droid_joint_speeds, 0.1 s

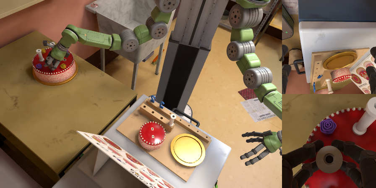R joints 58 7 46 58 147 90 -106, 388 -737 107, 22 -55 -81, -93 -36 0, 11, tips 19 -15 146, 18 12 146, -18 17 146, -18 -18 146. L joints 32 28 41 33 157 147 -96, 577 345 114, 10 -58 -81, 95 -19 25, 126, tips 19 74 146, 18 -74 146, -18 -74 146, -18 74 146. Torso joints 756. Base. Camera 1152 -86 990, -63 -9 -77, -26 96 10

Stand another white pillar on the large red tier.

[0.01, -0.01, 0.01, 0.01, 0.01, 0.00, -0.01, 0.72, 0.000, 0.000, 0.000, 0.000, 0.000, 0.000, 0.000, 0.013, 0.001, 0.000, 0.000, 0.000, 0.00, -0.02, 0.02, 0.01, -0.01, 0.01, -0.01, 0.00, 0.000, 0.000, 0.000, 0.000, 0.000, 0.000, 0.000, 0.000, 0.000, 0.000, 0.000, 0.000, 0.001, 0.000, 0.000, 0.00]
